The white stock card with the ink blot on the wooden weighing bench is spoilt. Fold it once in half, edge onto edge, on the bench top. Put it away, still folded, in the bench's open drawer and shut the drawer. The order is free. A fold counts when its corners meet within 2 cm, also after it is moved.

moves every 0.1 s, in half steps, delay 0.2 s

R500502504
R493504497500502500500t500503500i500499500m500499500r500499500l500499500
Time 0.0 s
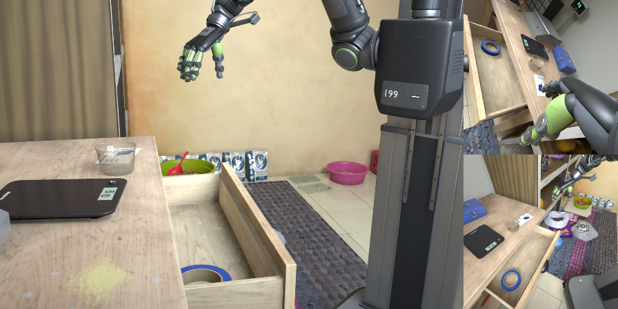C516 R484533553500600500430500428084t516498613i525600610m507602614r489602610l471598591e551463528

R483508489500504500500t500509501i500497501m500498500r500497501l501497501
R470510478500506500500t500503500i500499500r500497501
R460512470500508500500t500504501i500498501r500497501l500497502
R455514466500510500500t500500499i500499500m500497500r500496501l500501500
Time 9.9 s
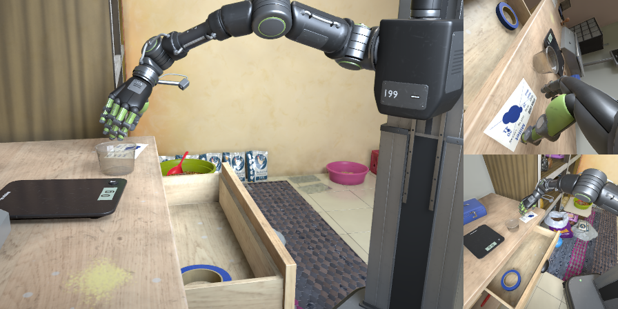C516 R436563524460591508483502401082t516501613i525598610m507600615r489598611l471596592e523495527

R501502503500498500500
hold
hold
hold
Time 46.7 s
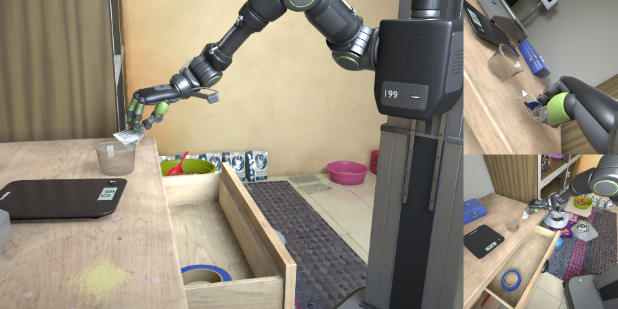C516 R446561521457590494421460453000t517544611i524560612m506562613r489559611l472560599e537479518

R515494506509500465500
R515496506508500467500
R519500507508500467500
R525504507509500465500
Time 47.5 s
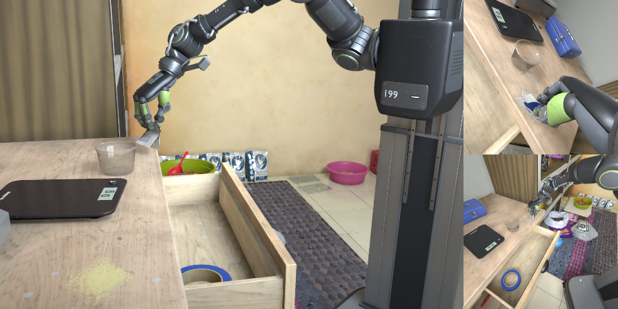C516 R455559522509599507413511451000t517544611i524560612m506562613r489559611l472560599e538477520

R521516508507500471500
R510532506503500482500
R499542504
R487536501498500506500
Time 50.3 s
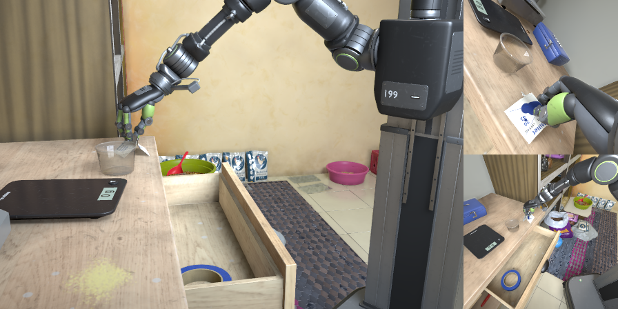C516 R442564520484599501413487452000t517544611i524560612m506562613r489559611l472560599e531477534

hold
hold
R500504504
hold
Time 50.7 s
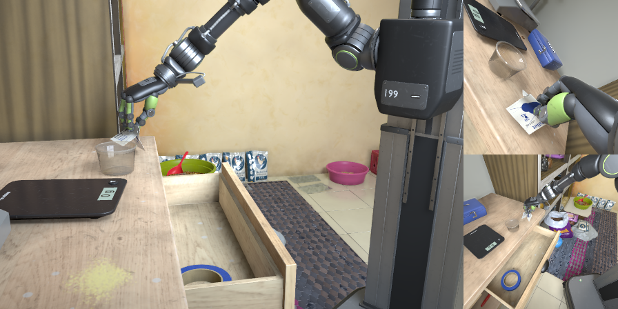C516 R443560520478598500414481452000t517544611i524560612m506562613r489559611l472560599e534473537

R503502503
R513502505502500490500
R525500507503500480500
R537498510506500472500
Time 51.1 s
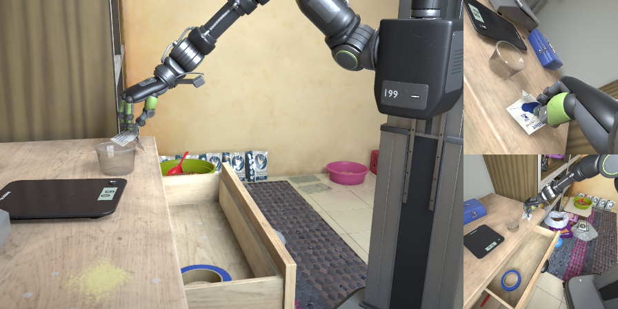C516 R443560520479598500414481452000t517544611i524560612m506562613r489559611l472560599e534473537

R545500511508500467500
R547500512510500463500
R546502514511500461500
R550508515510500463500
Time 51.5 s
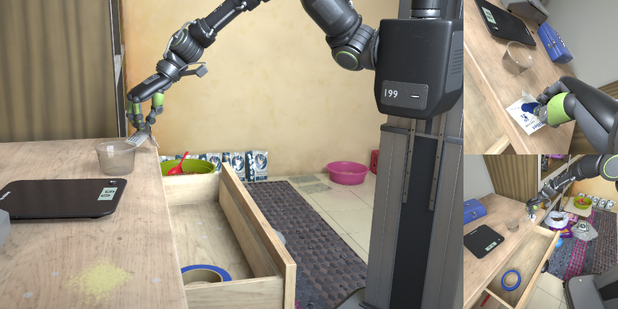C516 R450559521497600504413499451000t517544611i524560612m506562613r489559611l472560599e537473529

R552512516508500462500
R551514513508500462500
R547518512508500467500
R532530510507500477500
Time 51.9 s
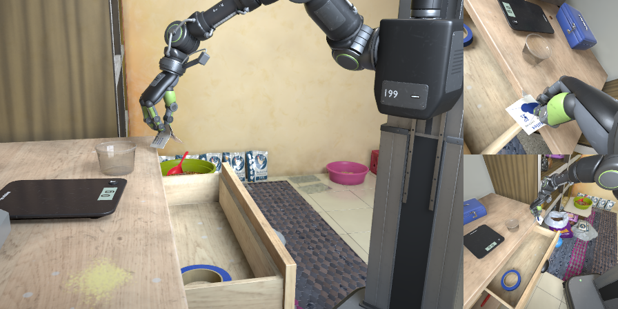C516 R462560524524596511416526452000t517544611i524560612m506562613r489559611l472560599e538476521

R513540505502500488500
R491540501
R475532499e479530498
R463520496e476534501
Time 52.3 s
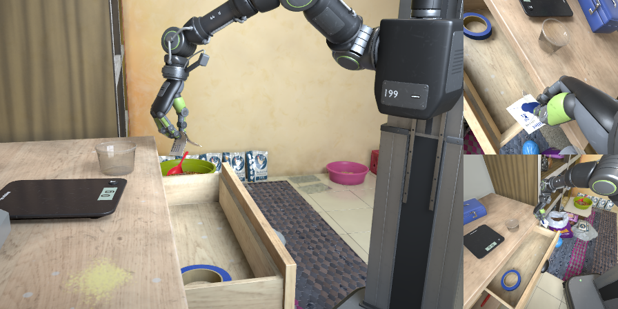C516 R469566525541590516422543454000t517544611i524560612m506562613r489559611l472560599e535481519

R457508494499500502500e478534500
R462502494498500506500
R467500496498500510500
R471500497497500514500
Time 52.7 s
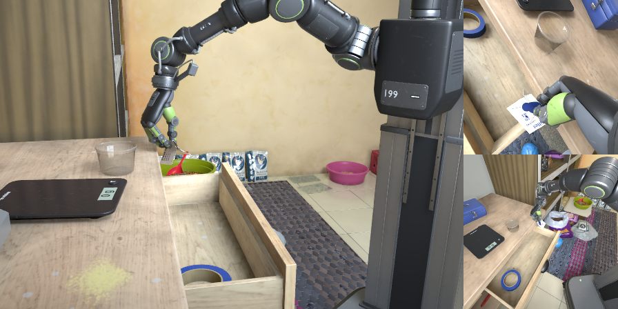C516 R462570524541590515423543454000t517544611i524560612m506562613r489559611l472560599e530486521

R473498498495500518500
R475498499495500519500
R477498500495500519500t501508498i500494499m500499500
R477500498495500518500t500508497r500499500l500499500
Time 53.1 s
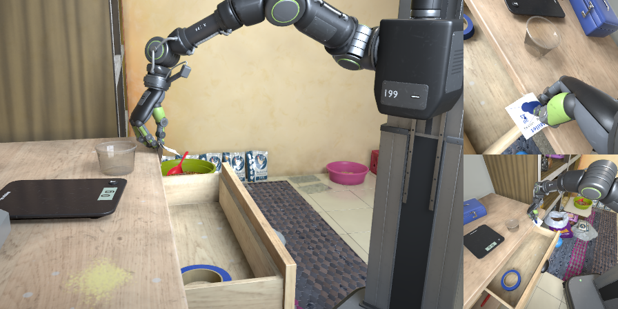C516 R455570522533594513419535453000t517544611i524560612m506562613r489559611l472560599e529488522

R477500498495500518500
R485500501t500510497i499493498m500498500r500497500l500498500
R494502504499500504500i499493498l500498500
Rt501510496m500497499
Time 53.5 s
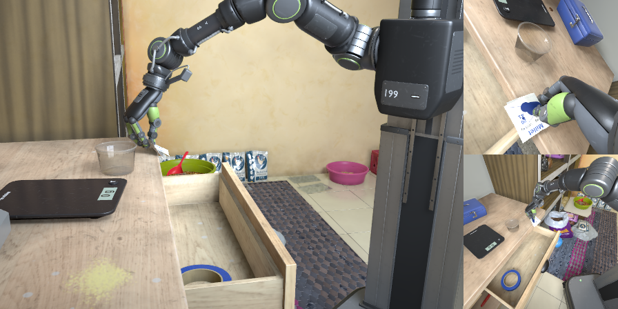C516 R450569521520597510415522452000t517544611i525559612m506561613r489558611l472559599e529486523

Rt501511496i499492498r500498500l500498500
R501502503m500497499
hold
R497502501502500505500t501515494i499490497m500496499
R493498497509502516500t502516493
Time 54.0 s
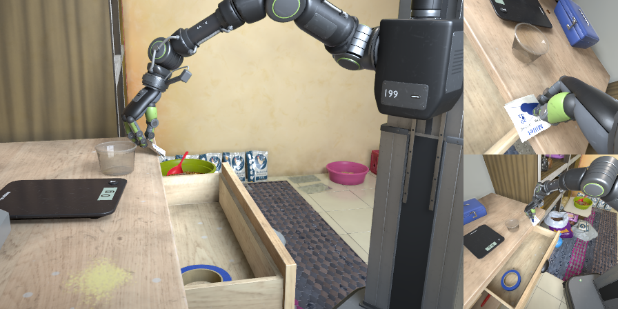C516 R449569521518598510415521452000t517544612i525559612m506560613r489555612l472557599e529486523

R489496496512502524500i499489496r500499500
R489496496514502525500t502517492m499495498r500498500l500499500
R486500497510502525500
R483506500502502522500t502517493e507496494
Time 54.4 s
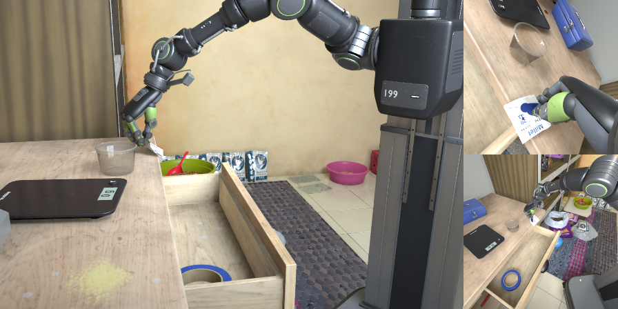C516 R447568520509598515413515454000t517544612i525558612m507560614r489555612l472556599e532484521

R482510502496502522500m500495498e495492518
R481510504493500523500e488488536
R487510501494498521500e488488543
R493512502495500519500e490494532
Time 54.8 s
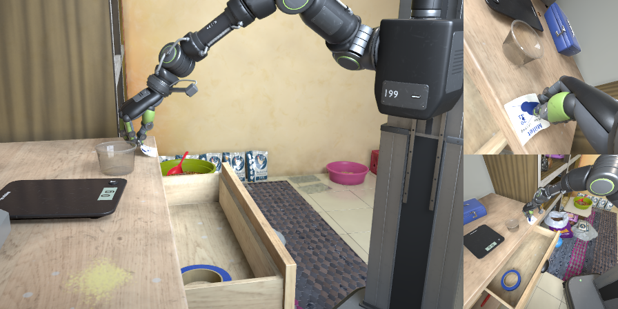C516 R443569519493598518410502456000t517545612i526559612m506560614r489555612l472555599e533481522

R499516504497500514500e499512480
R499514504497500514500
R499508502498500512500
R503506503
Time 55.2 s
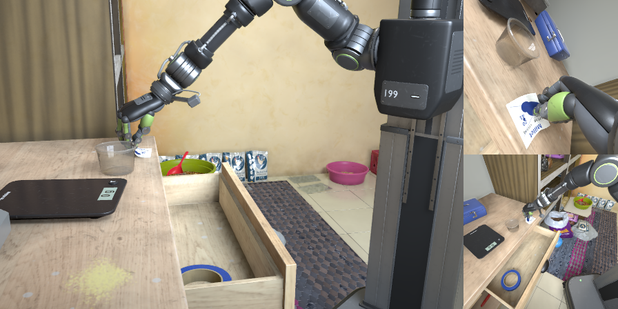C516 R441570519480597515411488456000t517545612i526559612m506560614r489555612l472555599e531479529

hold
hold
hold
hold
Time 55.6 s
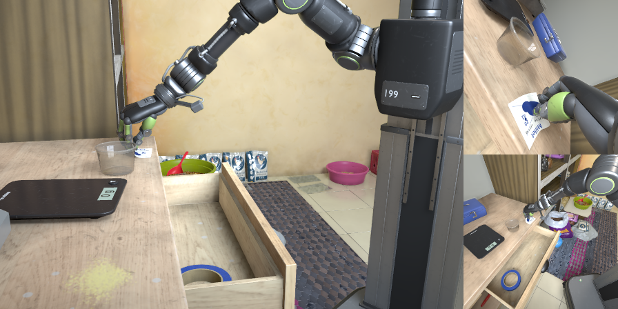C516 R441571519475596514412483456000t517545612i526560612m506560614r489555612l472555599e532482522

R504488501501498498500
R507474503501498496500
R509464505
R509462505499500504500
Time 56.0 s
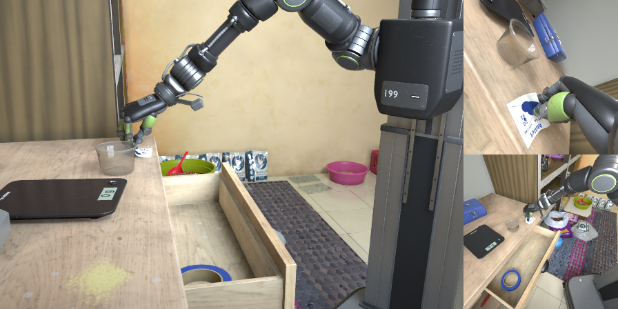C516 R442569519476596514412484456000t517545612i526559612m506560614r489555612l472555599e533481523

R507464503497500507500
R506470502497500507500
R501484503498500506500
R500496504
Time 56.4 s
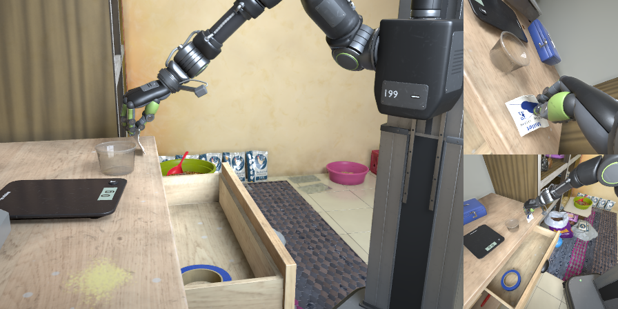C516 R443561519473595513412482456000t517546612i526559612m506560614r489554612l472555599e537475525

R500502504
hold
Rt502515493
R499504504500502511500t501513494
R494504504500506523500t501512495i498490497m500496499
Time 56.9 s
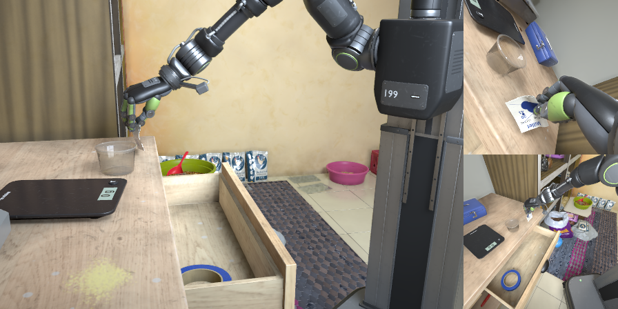C516 R443559520472595513412480456000t517546612i526559612m506560614r489554612l472555599e538474524

R491504501501508530500
R489504502500510534500t501511495i498491497m500497499
R490504505499510536500t501512495m500497499l500499500
R490502505499508536500r500499499
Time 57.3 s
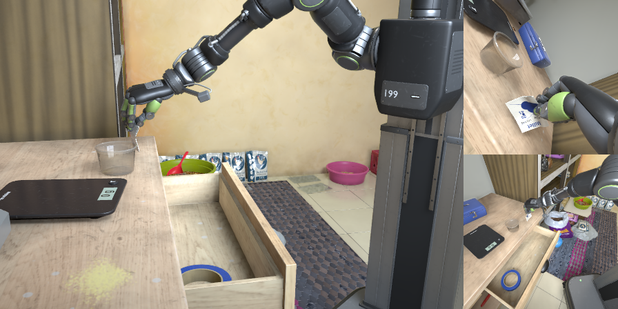C516 R442559519460590514415468459000t517545612i526558612m506559614r489553612l472555599e541482511

R490504503499508536500t502513496m500497499e522574453
R490508503500508534500e517566466
R494516504496506533500e509558478
R496522505492504533500r500499500e498554489
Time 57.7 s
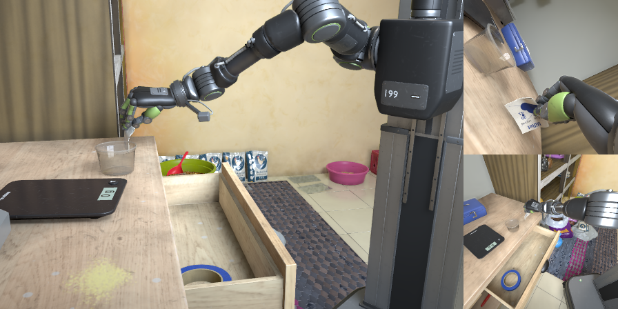C516 R439559519439577517423447464000t516545612i525557611m507559614r489552611l472554598e545497498

R505526508493502525500i499492497e493538497
R515528510496502516500e493518502
R524526511m500496498e497502501
R526524510t502513495l500499500e499492502
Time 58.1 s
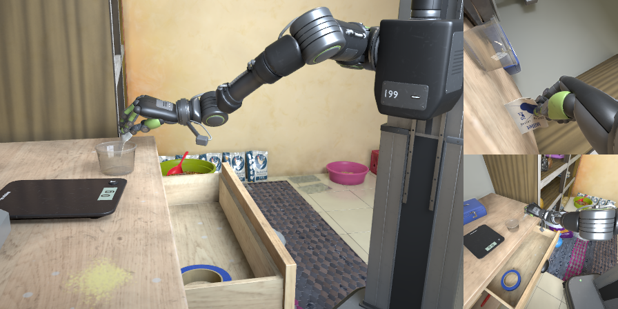C516 R438563520424563516436430469000t516545613i525557611m507559614r489553611l472554598e544507497

R526522510499500497500r500499500e498480506
R524520509500500496500m499496499e498480506
R515512506t502507497i498497499m499500499r500504501l500504501e504488500
R505506504t501494500i499506501m500507500r500511501l499509501e505496498
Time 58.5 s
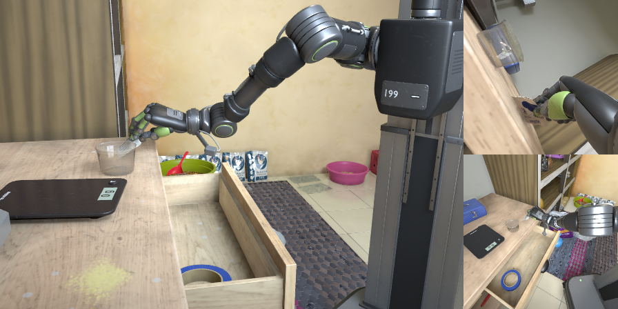C516 R444567521422560516438428470000t516545613i526557611m507559614r489552611l472554598e542505498

Rt501485501i500513502m500511500r500517500l501514501
Rt501486500i500514502m500511501r500516500l500514501
Rt500487500i500514502r500510499l500512500
Rt500495500i500507501r500506499l500509500
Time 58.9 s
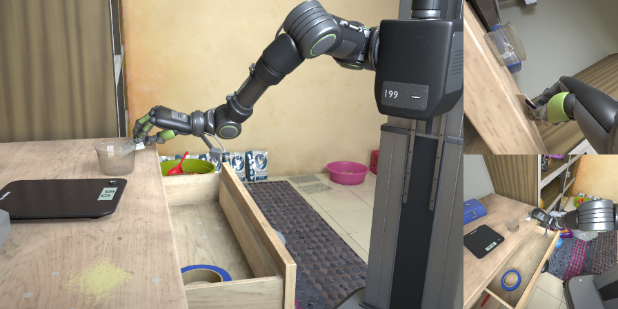C516 R446569521423561516437429469007t516539613i525560612m506564614r489559612l471559599e541503499

hold
Rr500502500
Rt500501500
R501500503
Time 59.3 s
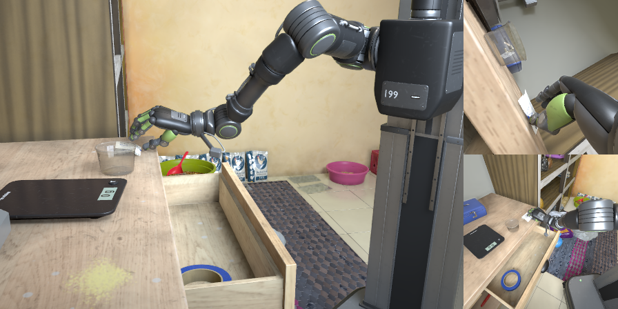C516 R446569521423562516437429469026t516529613i525571614m506570614r489570611l472571599e541503499

R510492506e507484498
R522484510e507466505
R525476512e506456511
R524474511e511454511
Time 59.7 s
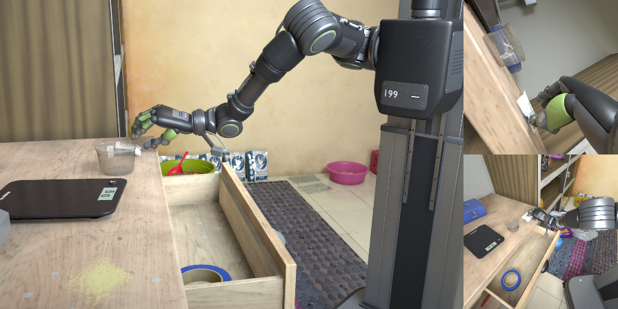C516 R447567522423562516437429469025t516529613i525571614m506570614r489571611l472573599e541502499

R518472509e514460508
R512474507e515466506
R506486507e513480501
R502496505e507494498
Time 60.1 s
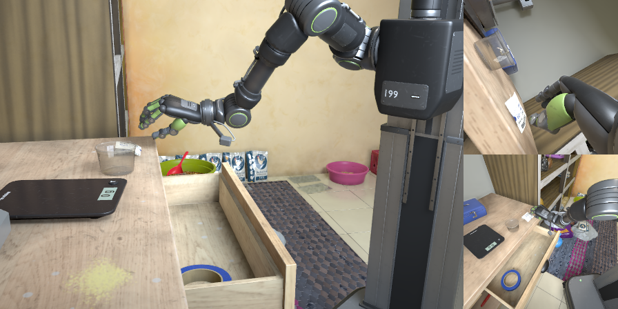C516 R452562523423562516437429469025t516530613i525571614m506571614r489571611l472573599e542492503

hold
hold
R495500502494500493500t500501500r500499500l500499500
R492500499489500485500t500502500i500497500m500498500r500498500l500498500
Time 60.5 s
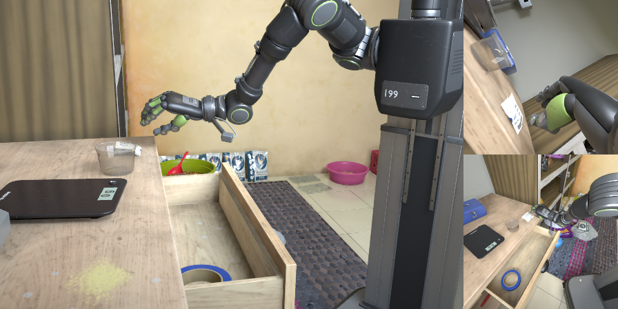C516 R453560523423562516437429469025t516530613i525571614m506571614r489571611l472573599e542489504

R488498498483500476500t500504499i500498500m500499500
R486498497481500471500t500502500i500498500m500498500r500498500
R485498499479500471500t500502500i500499500r500498500l500499500
R486498497479500471500t500506499i500497500m500498500r500497500l500497500
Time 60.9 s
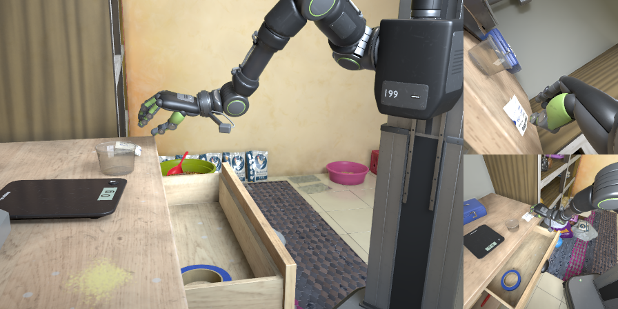C516 R451560522431572510428435476021t516532613i525569614m506569614r489570611l472571599e542485507

R484498496480502469500t500501500i500499500m500499500l500499500
R484500496480502469500t500503499i500497500m500498500r500496500l500496500
R486502497487500467500t500499501i500499500m500498500r500498500l500502500
R485502499495500464500t500499500m500499500r500496500l500497500
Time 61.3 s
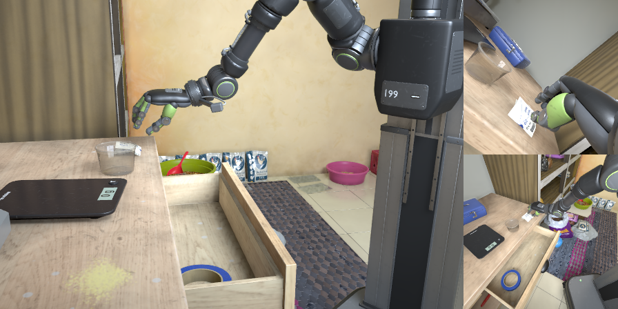C516 R448560520450586499415450485016t516535613i525568613m506568614r489567611l472569599e541475518

R485504499501500464500t500504499i500498500m500499500r500497500l500496500
R486506497505500464500t500503500i500496499m500495500r500495500l500499500
R486506497505500464500i500495499l501499500
R485506499505500465500t500501501m500495500r500495500l501498500
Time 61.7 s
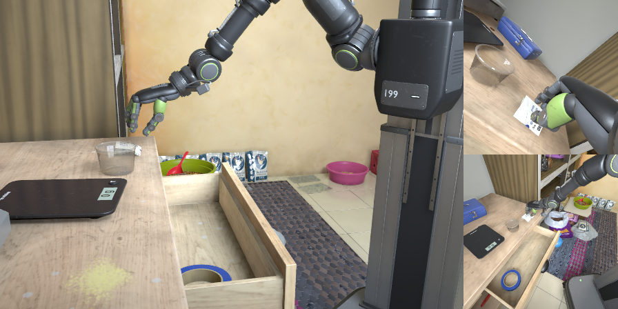C516 R446561519473596496405473487014t516536612i525566613m506566614r489563611l472566599e538470532

R490508503504500472500t500503501i500499500m500494500r500494500
R493506502503500480500t500504501i500499500m500495500
R497502501502500490500t500505500i500498500m500494500l500498500
Rt500506499i500496499l500497500
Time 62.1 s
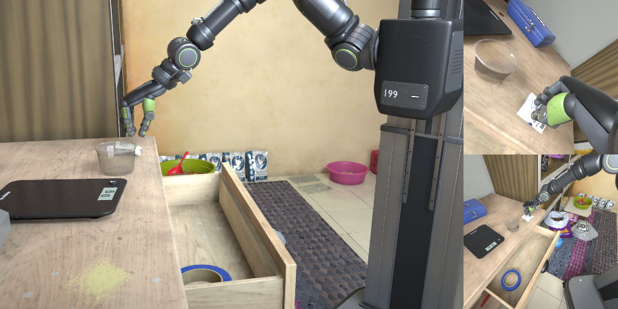C516 R444562518496600499401496486006t516538614i525562613m506560615r489557612l473564599e533473542

Rt500506499i500496499
Ri500497499l500496500
Ri500498499l500496500
Ri500498500l500496500
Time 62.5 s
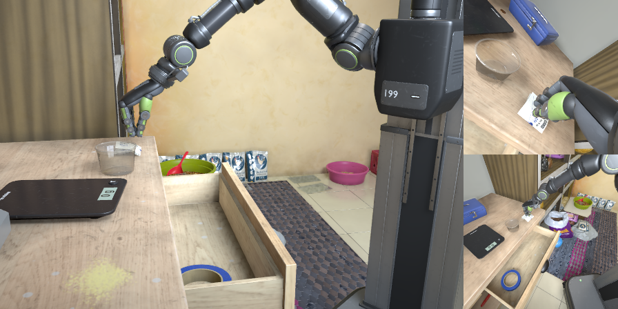C516 R444562518499600500401499486000t516544613i525558612m506555615r489555612l473561599e532474543

R501512498i500499500
R502532488i500500501
R501546485t500501500i500502500m500499499
R499550491t501505499i499499500m500497499
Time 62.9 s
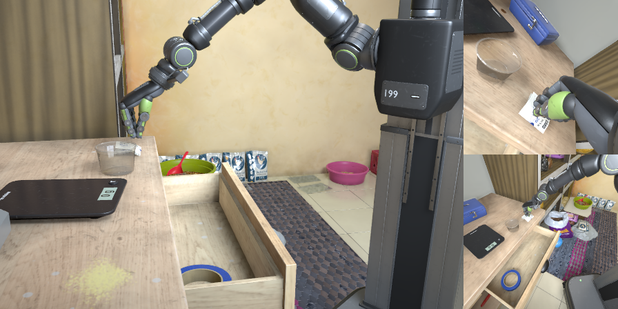C516 R444564517499600500401499486000t516545613i525557611m506555615r489555611l472557599e532474543

R501542498t501511496i499497499m500496498
R501534503t502516494i499495498m500494498r500496499l500496499
R502524505
R504522506
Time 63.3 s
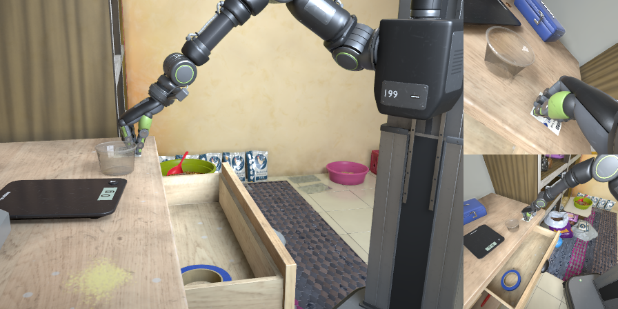C516 R444572514498600500401498486000t516546613i524556611m506554614r489554611l472557599e529479538

R504512506
R504494506t502515494i499494498m500495499
R502482516r500499500
R498480533i499493498
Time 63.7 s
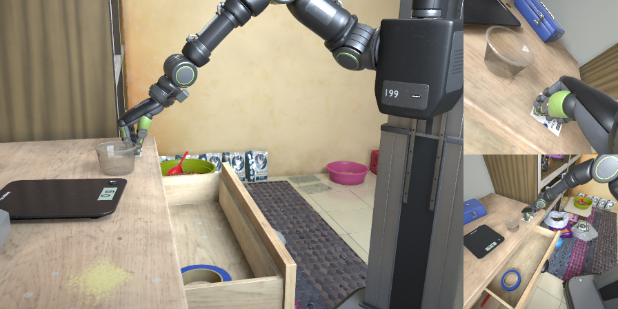C516 R444572514498600500401498486000t517547612i524557611m506553614r489552611l472553598e528479538

R496494539m499493498
R496516526i500492497
R498528512t502516493
R500530506i499492497
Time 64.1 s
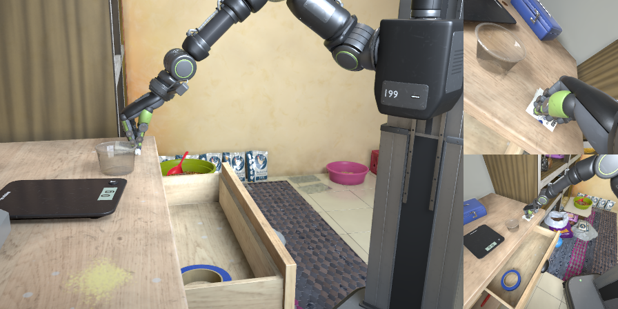C516 R444570519499600500401499486000t517547612i524556611m507553615r489551611l472553598e529477542

R502526505m499495497
hold
R504514506
R506494507
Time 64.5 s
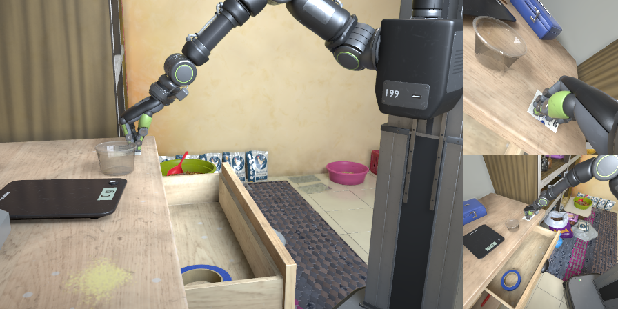C516 R443572520497600500401497486000t517547612i525555611m507550615r489551611l472553598e527479542

R504484517
R498482533
R496494537
R497516525
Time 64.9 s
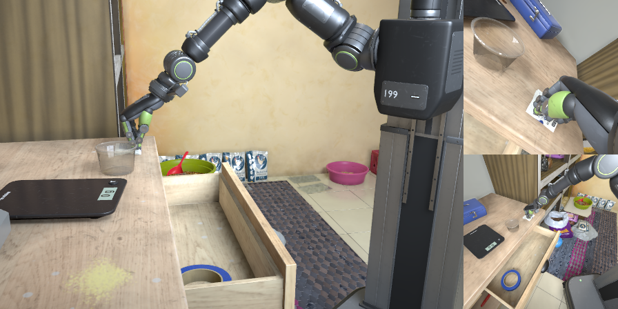C516 R443570521499600500401499486000t517547612i525556611m507552615r489551611l472553598e528478543

R496528509
R499530504
R503524503
hold
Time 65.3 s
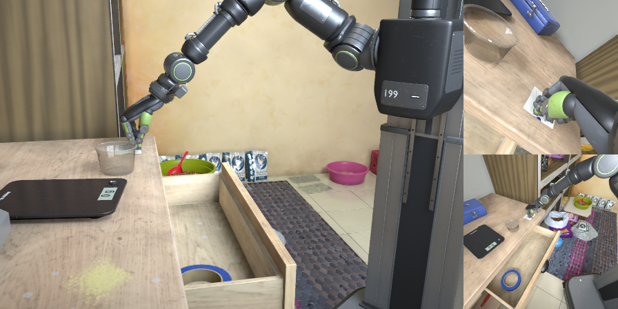C516 R442572525498600500401498486000t517547612i525556611m507550614r489551611l472553598e527479547

R502514505
R504496506
R498480499
R487464491
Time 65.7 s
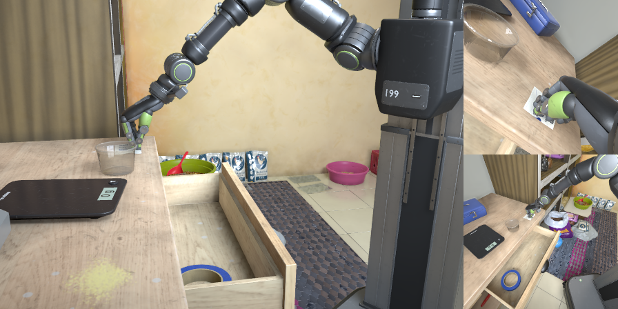C516 R442572525498600500401498486000t517547612i525556611m507550614r489551611l472553598e527480546

R479462483
R475472482
R479486488
hold
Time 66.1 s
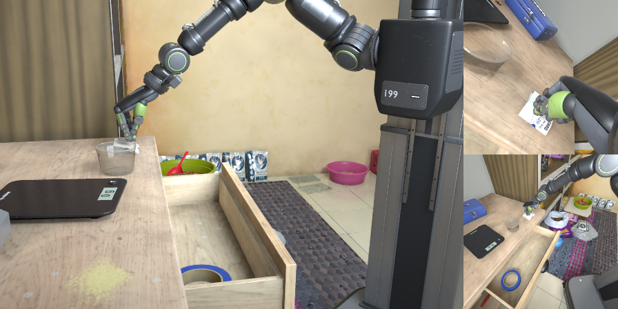C516 R439566522499600500401499486000t517547612i525556611m507552615r489551611l472553598e528478546

Rt500506498i499496499m499501499r500504500l500504501
Rt500503499i500498499m498502499
Rm498502500l500503501
Rm499501500r500502501
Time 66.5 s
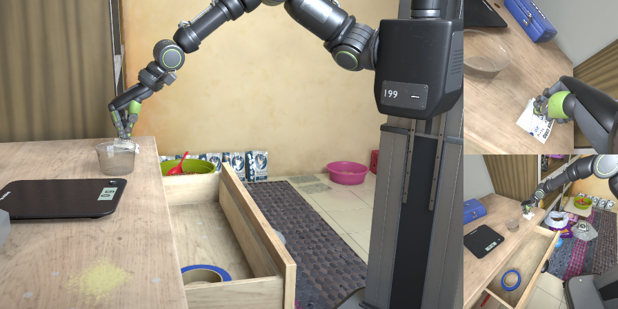C516 R437564521499600500401499486000t517547612i525556611m507553615r489552611l472555598e527479546

R498504506t500503498
R488512515501496498500
R478522524501494498500i500500499
R479532522
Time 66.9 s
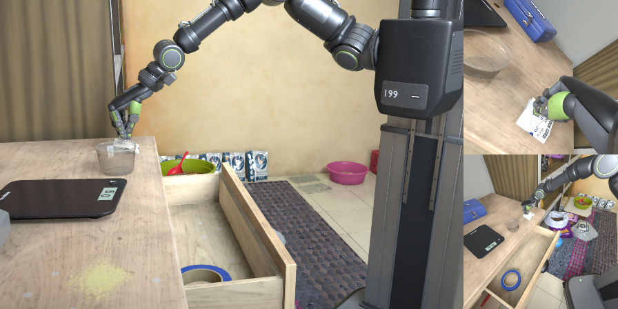C516 R437565521499600500401499486000t517546612i525555611m505554614r489555612l472557599e527479546

R488538515499498502500
R498532506t501509497i500499499m500495499r500496499l500496499
R500522504t502514495i499497499m500494499
R501514503t502517493i499495498m500493498
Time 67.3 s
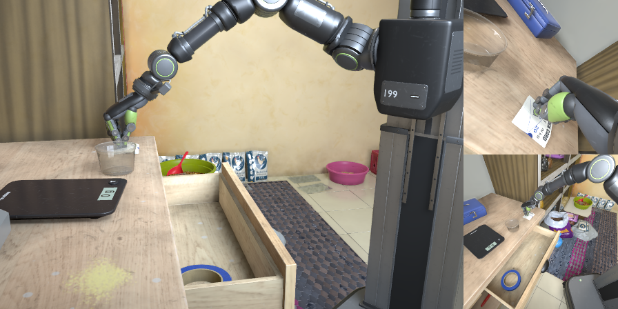C516 R433572524500600500401500483000t516545612i525554610m506554614r489555612l472556599e523485549

R505512504
R516512502499498497500t502516494i498494498
R529512498499496497500
R536512495499496497500
